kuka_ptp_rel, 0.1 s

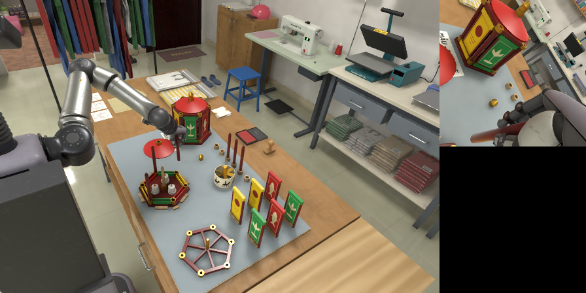R joints 117 15 -83 132 -61 57 86, 157 -524 189, -2 2 -100, 34 -94 -3, 6, tips 13 25 105, 21 42 105, 5 45 105, -9 36 47. Torso joints 830. Base. Camera -695 -153 931, 64 -44 -63, -53 -85 5

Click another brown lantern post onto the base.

PTP_REL {A1 -0.10, A2 0.19, A3 0.37, A4 0.23, A5 0.60, A6 0.08, A7 -0.57}
GRIP(0.0)
SET_middle({middle_x 0.4, middle_y 1.0, middle_z 0.0})
